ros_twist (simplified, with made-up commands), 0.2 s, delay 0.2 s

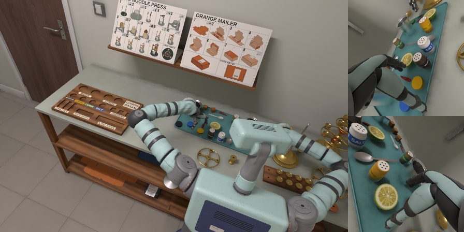R 597 -96 92, 0 0 -100, 87 50 0, 81, tips 13 -10 103, 18 89 104, 3 89 105. L 544 253 103, 0 0 -100, -78 63 0, 81, tips 13 10 103, 18 -89 104, 3 -89 105. Base. Camera -382 157 1056, 69 19 -70, 35 -93 9

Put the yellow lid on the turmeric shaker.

right_twist: {linear: {x: 0.000, y: 0.000, z: 0.000}, angular: {x: 0.00, y: 0.00, z: 0.00}}
right_gripper: {position: 0.072}
right_thumb: {thumb_x: 0.000, thumb_y: -0.010, thumb_z: -0.006}
right_index: {index_x: -0.001, index_y: 0.013, index_z: -0.003}
right_middle: {middle_x: 0.000, middle_y: 0.007, middle_z: -0.004}
left_twist: {linear: {x: 0.084, y: -0.023, z: -0.094}, angular: {x: -0.01, y: -0.02, z: -0.42}}
left_gripper: {position: 0.057}
left_thumb: {thumb_x: 0.001, thumb_y: -0.018, thumb_z: 0.000}
left_index: {index_x: 0.000, index_y: 0.013, index_z: 0.000}
left_middle: {middle_x: 0.000, middle_y: 0.005, middle_z: 0.000}
cmd_vel: {linear: {x: 0.000, y: 0.000}, angular: {z: 0.00}}
